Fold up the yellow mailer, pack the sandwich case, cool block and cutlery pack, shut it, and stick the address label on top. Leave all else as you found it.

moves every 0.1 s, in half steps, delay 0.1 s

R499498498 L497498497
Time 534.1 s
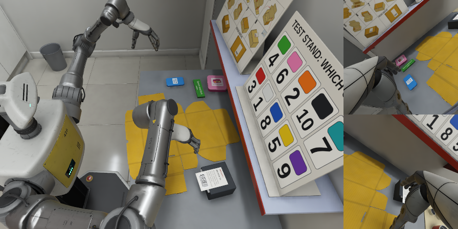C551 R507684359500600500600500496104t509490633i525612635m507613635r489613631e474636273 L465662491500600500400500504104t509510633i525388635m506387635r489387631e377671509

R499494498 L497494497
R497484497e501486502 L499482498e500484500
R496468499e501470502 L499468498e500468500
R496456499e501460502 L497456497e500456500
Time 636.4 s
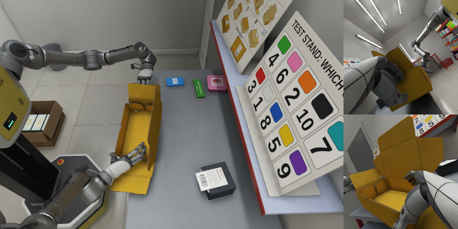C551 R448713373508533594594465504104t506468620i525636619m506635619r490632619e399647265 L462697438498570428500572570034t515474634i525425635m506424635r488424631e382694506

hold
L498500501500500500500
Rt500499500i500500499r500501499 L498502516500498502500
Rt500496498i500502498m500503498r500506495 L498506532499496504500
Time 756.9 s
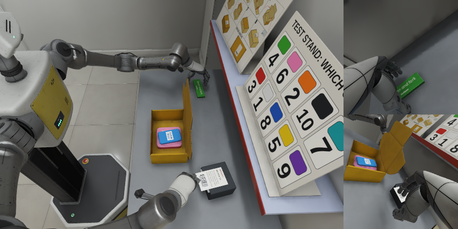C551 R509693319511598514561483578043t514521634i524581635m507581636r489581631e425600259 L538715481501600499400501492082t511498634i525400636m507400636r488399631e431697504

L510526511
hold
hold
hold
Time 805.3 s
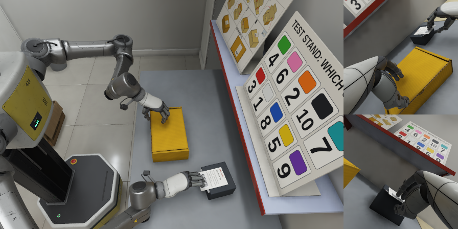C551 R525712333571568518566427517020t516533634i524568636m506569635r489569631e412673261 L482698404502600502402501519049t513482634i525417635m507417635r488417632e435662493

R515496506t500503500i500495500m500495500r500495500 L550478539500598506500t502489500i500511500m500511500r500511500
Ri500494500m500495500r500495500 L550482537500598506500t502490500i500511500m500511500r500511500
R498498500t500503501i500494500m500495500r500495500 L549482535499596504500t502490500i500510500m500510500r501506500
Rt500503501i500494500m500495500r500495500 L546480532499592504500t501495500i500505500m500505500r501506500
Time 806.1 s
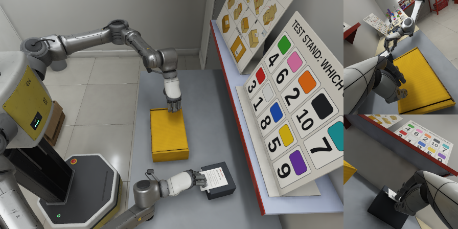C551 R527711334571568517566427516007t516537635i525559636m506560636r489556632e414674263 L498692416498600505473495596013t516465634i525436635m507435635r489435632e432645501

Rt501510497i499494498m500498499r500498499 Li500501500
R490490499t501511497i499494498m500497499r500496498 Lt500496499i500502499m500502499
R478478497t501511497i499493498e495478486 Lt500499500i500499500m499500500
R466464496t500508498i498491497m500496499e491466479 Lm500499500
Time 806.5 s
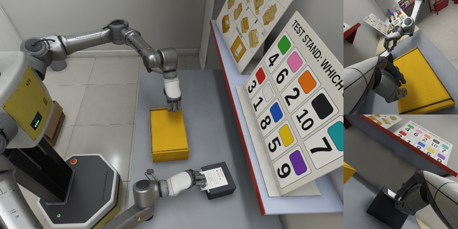C551 R527710334571568517566427516001t517542634i525558636m506559635r489556632e413673263 L498692416498600505473495596008t517462633i525438635m507437635r489435632e432645501

R456448493t500507498i498490497r500496498e486460474 Lm500499501
R461434492t500507497i498493497e486454474
R465424493t500507498i499495498r500501500e486446474
R463418493t499508497i499496498e482440473
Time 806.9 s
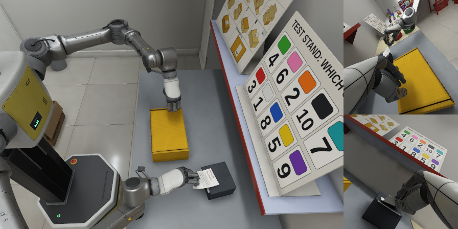C551 R519698332571568518566427516000t517542633i524554635m507557635r489551630e410664256 L497692416499600505473495596011t516463634i525436635m507436636r489435632e432645501

R456416493t499508498m500497499e480436474 L500500502
R464440495t499508497e485456484
R484472500t499508497e495484495
Rt499508497i499495498m499497498e503504503
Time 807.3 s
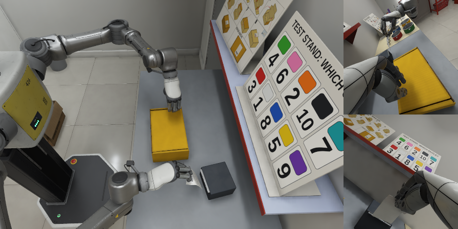C551 R511684331571568517566427517000t517543634i524554635m507557635r489553630e405652251 L497692416498600505473495596011t516463634i525436635m507436636r489435632e432645501

Rt499508497
Rt499508497
R486492523500502498500t499508498
R470482554501504496500t498508498m500497499
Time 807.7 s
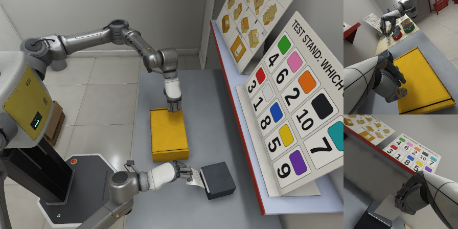C551 R512684331571568517566427516000t517543633i525554635m506557634r489553630e405652251 L498692416498600505473495596011t516463634i525436635m507436636r489435632e433645501

R462484583500506494500t498508498e545522534
R465492598500506492500t498508497e560534550
R467498605502506492500t498508497m500496498e567542562
R469498606501506494500t498508497
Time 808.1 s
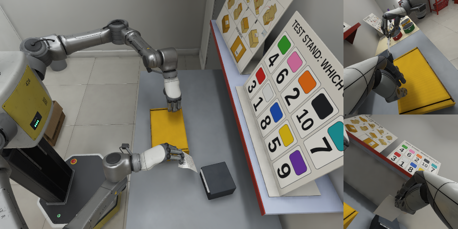C551 R504682352575564515563423512000t517543634i525554635m506557635r489553630e416658260 L498692416498600505473495596011t516463634i525436635m507436636r489435632e433645501

R468500603500506494500t498508497
R466498603500506492500t498508497e562552588
R465498605500508492500t497508497e562548598
R467500605500508492500t497508497e555548603
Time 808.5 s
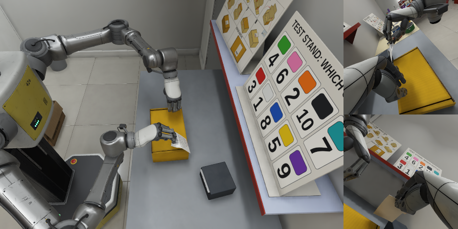C551 R498682371579560512560420509000t517542634i525554635m506556634r489553630e426667273 L498692416498600505473495596011t516463634i525436635m507436636r489435632e433645501

R468502601502506492500t497508497e544546602
R468508593501506494500t497508497e536542602
R477522564501504496500t497508497e518536575
R488542532t497508498e499532535
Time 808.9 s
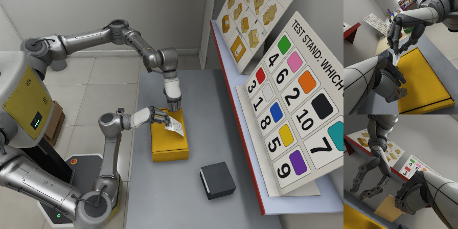C551 R492683392582556509556417506000t517542633i525554635m506556634r489553630e436676295 L498692416498600505473495596011t516463634i525436635m507436636r489435632e432645501

R488546507501500496500t497508498e489530510
R484540496500500492500t496508498i499496499e487526501 L497500495
R481532495501500490500t496508497e488522499 L504508468
R480530497502500490500t496508497i499495498m500496498 L515520432
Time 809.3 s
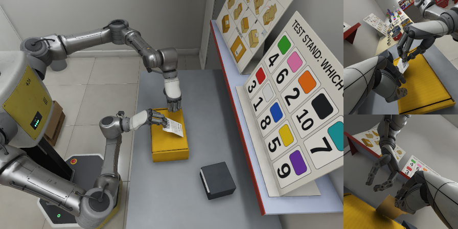C551 R489693394585552508552415505000t517543634i525555635m506556634r489553630e434684300 L498693414498600505473495596011t516463634i525436635m507436636r489435632e434645499

R481530495502500492500t496508497i499494498 L520528412
R481530495500500492500t496508497i499495498 L518532414e533514428
R480528497t496509497 L509538438e522518446
R482528499t496509497 L503540472
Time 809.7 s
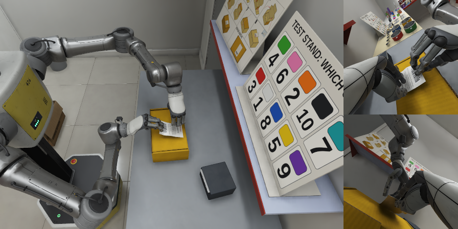C551 R486699393588547508547412505000t517542634i525554635m506556634r489553630e432688300 L502699398498600505473494596011t516463634i525436635m507436636r489435632e439648487

R487520501t496509497 L499534496
Rt496509497 L498522501
R498500501t496509497 L498514500
Rt496509497 L498512500
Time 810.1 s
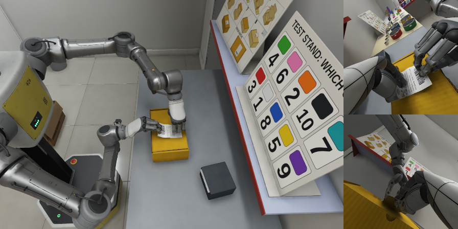C551 R484702393588547508547412505000t517542634i525554635m506555634r489553630e431691300 L502706397498600505473495596010t516463634i525436635m507436636r489435632e440652484

Rt496509497 L498512501
Rt496509497
Rt496509497
Rt496509497 Li501497502m500498501
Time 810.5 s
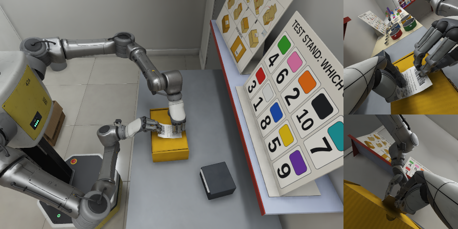C551 R484702393588547508547412505000t517542634i525555635m506555634r489553630e431691301 L503706396499600504473495596009t516463634i524438634m506437635r489435632e440653484

Rt497508497i499496498
Rt498504499i500498499m500499499 L491510502i501496502m500497501
Rt500499500i500501500m500501500 L483510502i501495501
Rr500501500 L475510500
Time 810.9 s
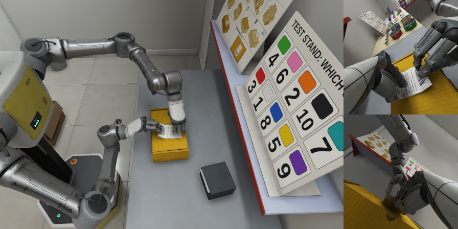C551 R484702393588547509547412505000t517542634i525555635m507555634r489553630e431691301 L502706396499600504473496596009t516463634i525438635m506436635r489435632e440653484

Rt500499500m500501500 L473510499i501495501
Rt500499500i500501500m500501500r500502500 L480512499
Rt500498500i500502500m500502500r500503500 L489518501i501495502
R492496498t499494499i500507500m500507500r500507500 Li501494502
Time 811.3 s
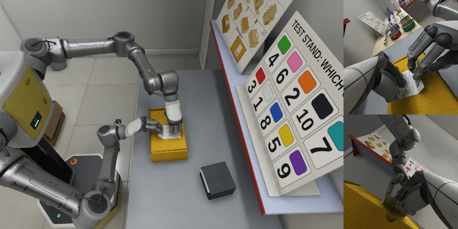C551 R484702393588547508547412505001t517539634i525557635m506557634r489555630e431691301 L499706396499600504473496596010t516463634i525438635m506436635r489435632e439653486

R482494498t499493500i500509500m500508501r500510500 L493518502
R474492496t499494499i500508500m500507501r500509501e499500496 Li501493502
R468490494e499500496
R464488495e497504497 L499518504i501492503
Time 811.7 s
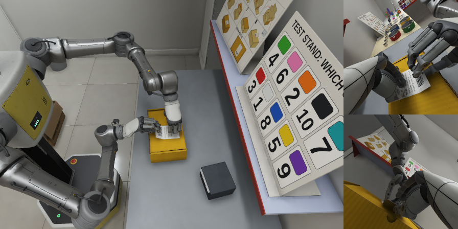C551 R481702392588547508547412505021t515528635i525565635m507565635r489565631e430691300 L498706396499600504473496596009t516463634i525438635m506437634r489435632e439654486

R461488498t501505499r500501500e496506499 Lm500496502
R469490498t501507499 Li500491503
Rt502509498 Li500489503m501496503
Rt502510498
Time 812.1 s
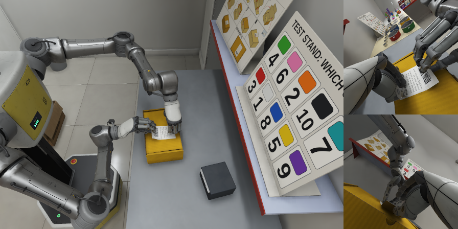C551 R476701392588547508546412505023t515527635i525566635m507566635r489567631e430692300 L498706395499600504473496596009t516463634i525439635m506437635r489435632e439654486

Rt502510498 Li501488503m501496503
Rt502510498
Rt502509498 L499522506i501488503m500495503
R493494502t502509498 L499526504i501487503
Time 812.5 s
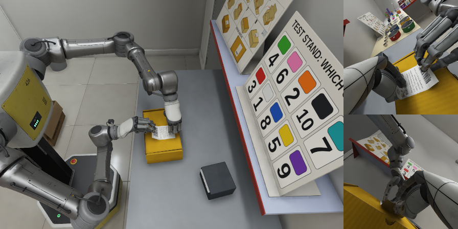C551 R476701392588547508547412505019t515531634i525566635m507566635r489567631e429692300 L498706395499600504473496596009t516463634i524439635m507437635r489435632e439654486

R491490502 L499528504
R487484501 Li502486502m500494503
R485480500 Li502485503
R486480499t500502499 Li502485503
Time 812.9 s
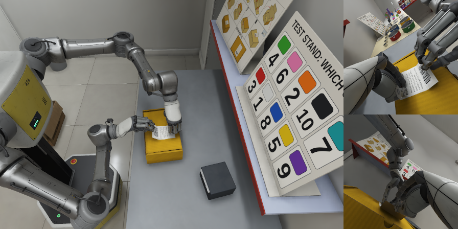C551 R473698392588547509547412505011t517538633i525566635m507566635r489567631e430692300 L498706395500600504473496596009t516463634i524437634m507437634r489435632e439654486

R492484498t499497501 Lt500499500i501492502m500497502
R494484499 Lt500495499i500499501m500500501
R496488499 Lt501491497i500502499m500501500
L499526506t501490497i500503499m500502500
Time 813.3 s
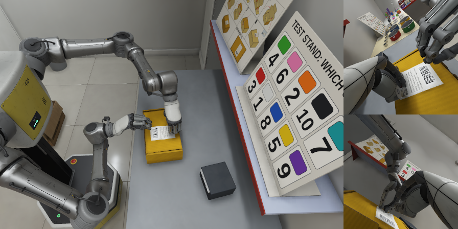C551 R472695391588547509547412505014t516536634i525566635m507566635r489567631e430692300 L498706395500600504473496596009t516463634i524438634m507437634r489435632e439654486

Lt501491497
Lt500496499
Rt500498500i500501500m500502500r500502500 Lt499498500i500500501
R495484478t499495500i500505500m500505500r500505500e500482475 L497510512t499499500
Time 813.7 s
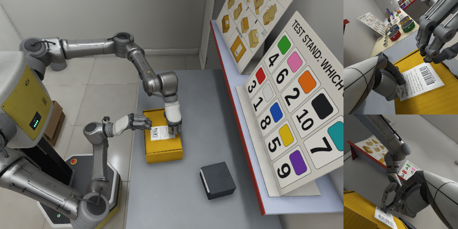C551 R472695391588547508547412505015t516535634i525566635m507566635r489567631e430692300 L498707394500600504473496596000t518454631i524441632m507440633r489435632e439654486

R490466442t499492500i500508500m500509500r500508500e493466438 L497496512t499499500
R492460416499494504500t498490500i500510500m500510500r500510500e479448404 L474488504502496500500t498510503i501497502m500496503
R499466407498488510500t498489500i500511500m500511500r500511500e466428380 L444484494502494500500i501495502m500495502
R499478430496488509500t498489500i500511500m500511500r500511500 L448488493i501496501m500497501
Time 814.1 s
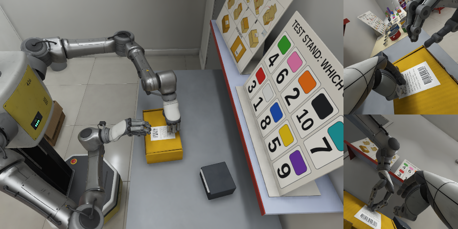C551 R471689378586550511549413507034t515526634i525576635m507576635r489577631e428685288 L495706396499600505471495596004t517458633i525438635m507437635r489435632e438653488

R498490468t498489500i500511500m500511500r500511500 L476496496500498500500
Rt498490500i500510500m500510500r500510500 L496500501m500501500
Rr500506500 Li500501500
hold
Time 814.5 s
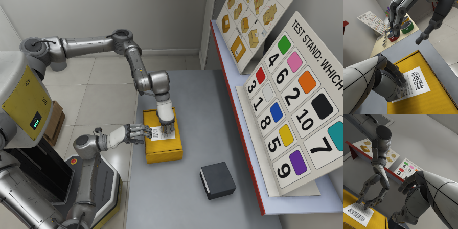C551 R471687372584553514552415510061t512513634i525590635m507590635r489590631e424677275 L490705395499600505470495595011t516463634i525435635m507436636r489435632e437653491

hold
R503494457498490510500 L488502497
R511492416493480521500e433394382 L484508496500498500500
R514492396492474525500e407360369 L487514495
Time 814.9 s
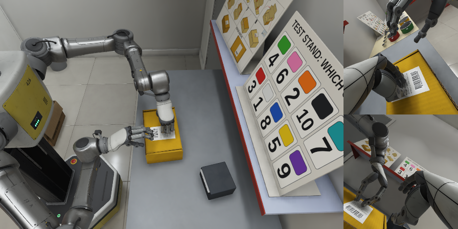C551 R473687364579559518557419517064t512511634i525591635m507591635r489591631e417667263 L489706395498600505469495595011t516463635i525436635m507436636r489435632e437653491

R516492397493472527500e394358391 L494516499
R520490398491472527500e388370414 L498512501
R521490400491472527500e390386437 L497508503i500498501m500498501
R521492400491472527500 L497496505m500497501
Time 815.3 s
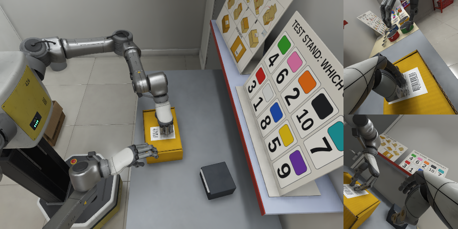C551 R476686345564572527565431532064t512511634i525591635m507591635r489591631e400645247 L489706394499600504469495595009t516463635i525438635m506438634r489435632e437654491

R518492405492474525500 L493482504
R509494438496484517500 L464482497
R502496476 L436492492
L447506497m500501500
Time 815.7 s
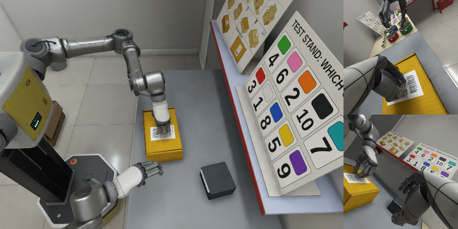C551 R479686329549581532568442544064t512511634i525591635m507591635r489591631e383632240 L483704393498600505469495595012t516463635i525436636m506435635r489435632e436653492

L473512501
L490518499
L496520499
L498512501
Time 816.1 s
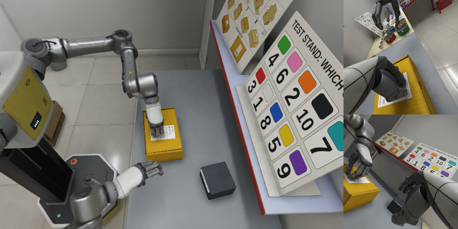C551 R479686329548582532569442544064t512511634i525591635m507591635r489591631e383632240 L478707392499600504469495595010t516463635i525437635m506437635r489435632e435656494

Lm500498501
hold
L499512506502500500500m500497501
Li500497501
hold
L499508506t500501500i500495501m500495501r500499500
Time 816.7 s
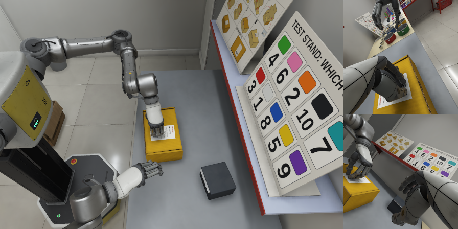C551 R478686329548581532569442544064t512511634i525591635m507591635r489591631e383632240 L478707392499600504469496595010t516463635i525437635m506437635r489435632e435656494

L497490505t499505499i500491501m500491501r500495500
L496470509t499508500i500486501m501486501r500492500
L493456529497496497500t498510500i500488500m500488500r500490500
L488454557493490496500t498511500i500491500m500491500r500489500
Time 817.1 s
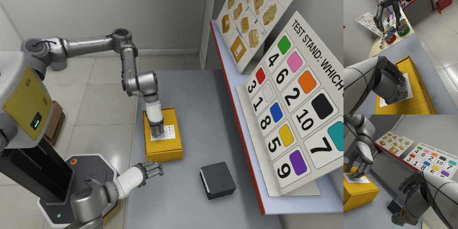C551 R479686329548582532569442544064t512511634i525591635m507591635r489591631e383632240 L478703394499600505469495595027t515469634i525426636m507426636r489429632e435654495

L485460583489486495500t498511500i500492500m500493500r500489500e452478577
L487468600487484495500t498511500i500492500m500492500r500489500e434484591
L486472604487482493500t498511500i500490500m500491500r500489500e424490590
L486472604487482495500t499508500m500492500e419488583
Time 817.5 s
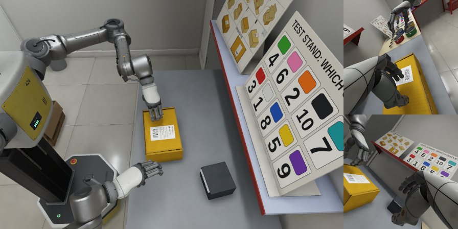C551 R479686329548582532569442544064t512511634i525591635m507591635r489591631e383632240 L476695411504600496459505591051t513483634i525415636m507415636r489415632e424650511

L486470604487482495500e414478577
L486472606487482493500e407470573
L486472604487482493500
L486472604487482495500
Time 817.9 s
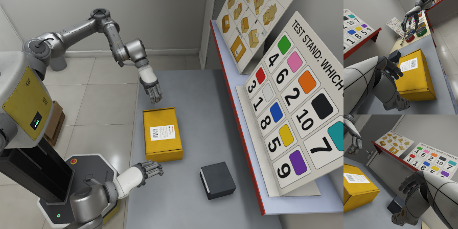C551 R479686329548582532569442544064t512511634i525591635m507591635r489591631e383632240 L473689433511599487447516583063t512489634i525410636m507409636r489409632e404645529

L486472604487482495500
L486474597489484495500
L491482560495490497500
L497494520
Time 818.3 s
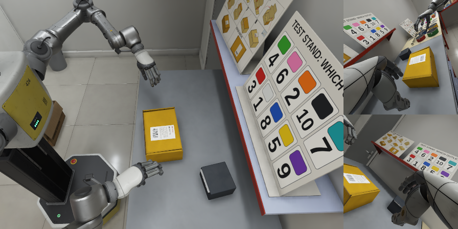C551 R478685330549582532568442544064t512511634i525591635m507591635r489591631e383632240 L471683455517596480438526574063t512489634i525410636m507409636r489409632e380635541

L500500500
hold
hold
hold
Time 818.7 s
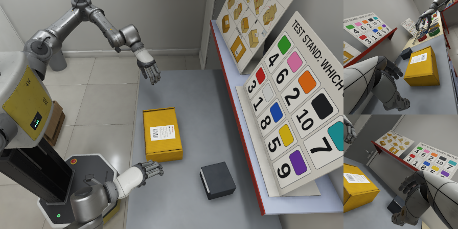C551 R479686329548582532569442544064t512511634i525591635m507591635r489591631e383632240 L471683455517597480438526574063t512489634i525410636m507409636r489409632e380635541

hold
hold
hold
hold
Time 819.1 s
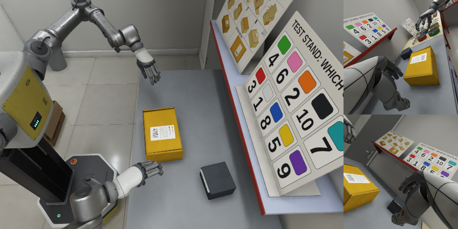C551 R479686329548582532569442544064t512511634i525591635m507591635r489591631e383632240 L471683455517597480438526574063t512489634i525410636m507409636r489409632e380635541

hold
hold
hold
hold
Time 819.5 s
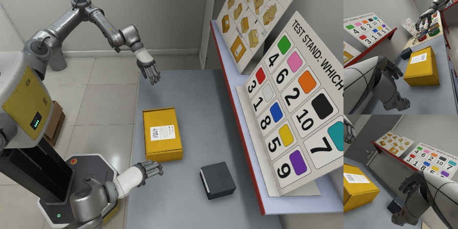C551 R479686329548582532569442544064t512511634i525591635m507591635r489591631e383632240 L471683455517597480438526574063t512489634i525410636m507409636r489409632e380635541

hold
hold
hold
hold
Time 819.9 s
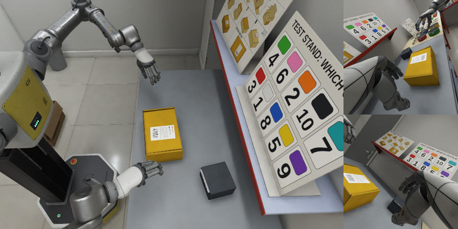C551 R479686329548582532569442544064t512511634i525591635m507591635r489591631e383632240 L471683455517597481438526574063t512489634i525410636m507409636r489409632e380635541

done
